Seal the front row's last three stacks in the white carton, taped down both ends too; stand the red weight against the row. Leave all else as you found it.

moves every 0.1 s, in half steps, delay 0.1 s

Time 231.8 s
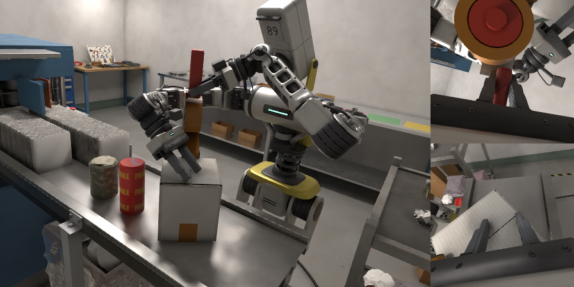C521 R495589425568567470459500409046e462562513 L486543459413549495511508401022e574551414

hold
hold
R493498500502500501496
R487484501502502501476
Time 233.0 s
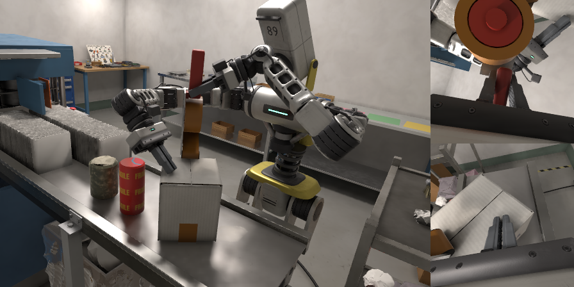C521 R481589428564568463450499413004e460562518 L486543459413549495511509401022e575552414

L507510413511500498500
L507510413513500499500
L506508415512500501500
L506510415510500500500e542520484
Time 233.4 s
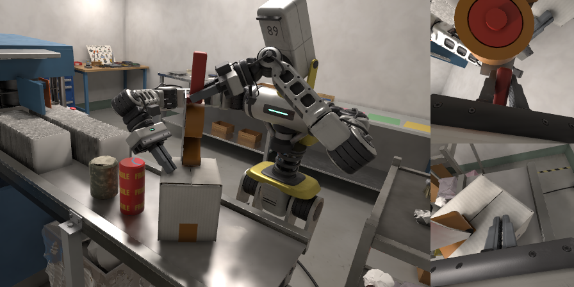C521 R480589428564567463450499413004e460563518 L488543443413548499510517402022e584558409

L504510416513500499500
L506512418516500499500
L506512420517498500500
L505514422520498500500
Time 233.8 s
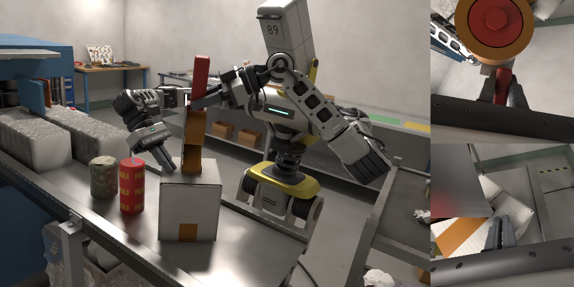C521 R480589428564567463450499413004e460562518 L490543425412547504509527404022e592562406

L504516426520500500500
L504518431519500501500
L503518435519500501500
L502520440517500500500
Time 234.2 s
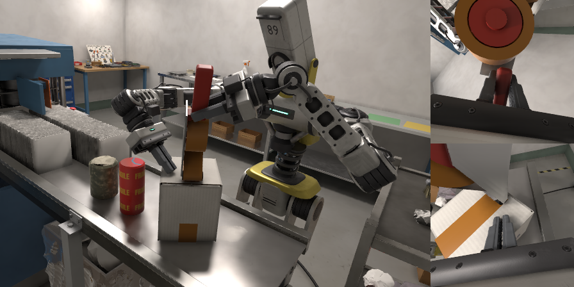C521 R480589428564567463450499413004e460562518 L492544410411544512509542410022e595566405

L502522447517500500500
L502524454516500499500
L502524457516500499500
L501526461517500500500
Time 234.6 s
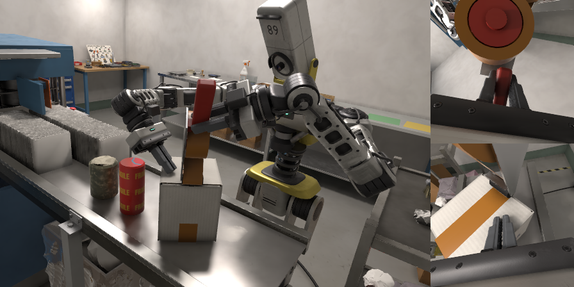C521 R480589428564567463450499413004e460562518 L493547398410541518508556417022e596569405

L501522468520500503500
L500526473520500503500
L501530476523500502500
L499530477523500502500
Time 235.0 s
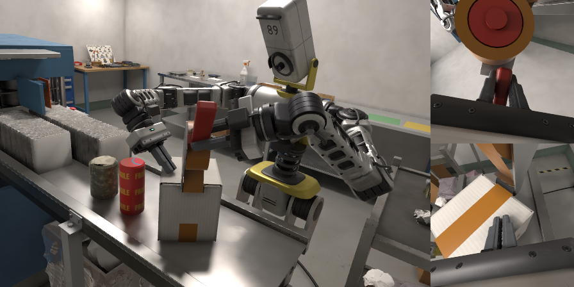C521 R480589428564567463450499413004e460562518 L494553390410538523508565424022e595572406

L500534480523500502500
L500540483523500502500
L499546487522500504500
L500546490522500504500
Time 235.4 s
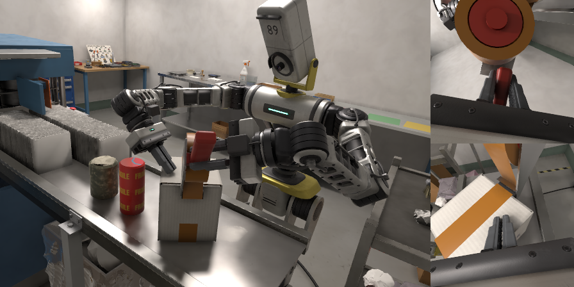C521 R480589428564567463450499413004e460562518 L494561385410533528508575434022e595577407

L498546496520502503500
L498542503
L495516521498500499500e513512499
L493486537484500498500
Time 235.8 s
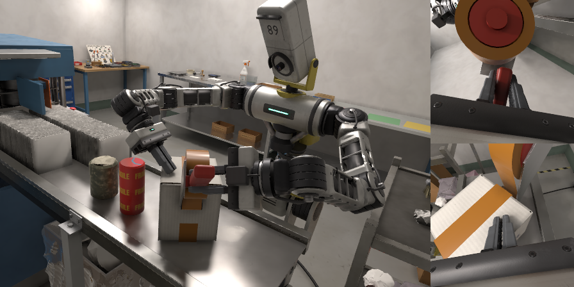C521 R480589428564567463450499413004e460562518 L494571382409530530507580441022e595583408

L492470544478502499500
L492470544478502499500
L494470542480502497500
L495470541480502497500
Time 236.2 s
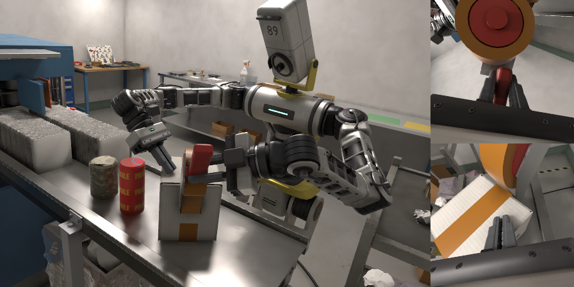C521 R480589428564567463450499413004e460562518 L493568390410537523508567426022e599581407

L496480529490502500500
hold
hold
L501502476510502500500
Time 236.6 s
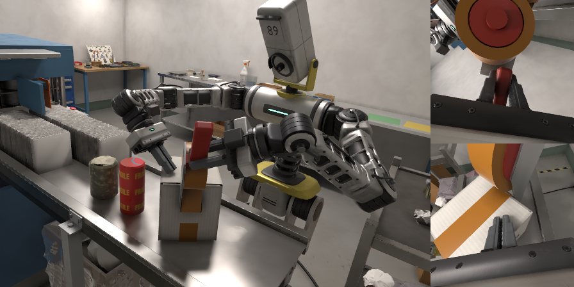C521 R480589428564567463450499413004e460562518 L493564394410540518509557418022e600579406

L505504449513504499500
L512506447501508498500
R501512498503500502505 L518512469484512495500
R498492503 L522516487470518493500
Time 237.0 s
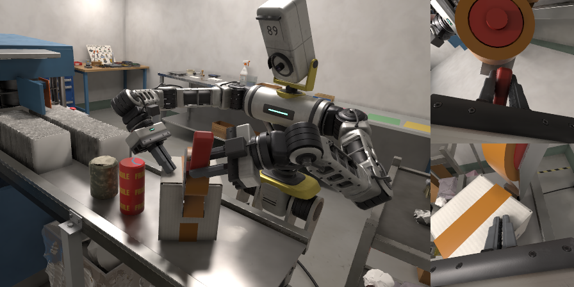C521 R480589428564567463450499413004e460562518 L495565386412541523506560420022e597577406

R491468508503502502528 L526520499462522492500
R471464523502506501500 L528520506459524492500
R449480539502510504516 L530518510457526491500
R432492552502514504500 L528520509458526489500
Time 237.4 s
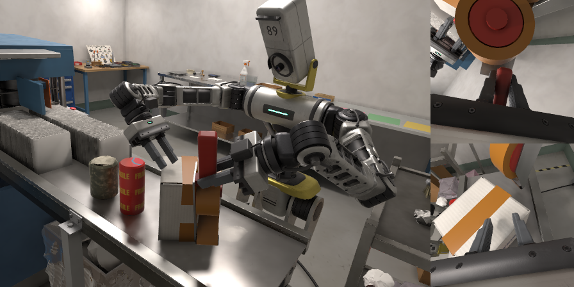C521 R477584430563569463449500414036e459560520 L500570385418553524495534406022e599575406

R426496557503516502520 L526522509458524489500
R427498556503514502500 L527526510457524491500
R432498552502512504525 L527524510457526491500e525494496
R434500549502512504500 L527526510457526488500
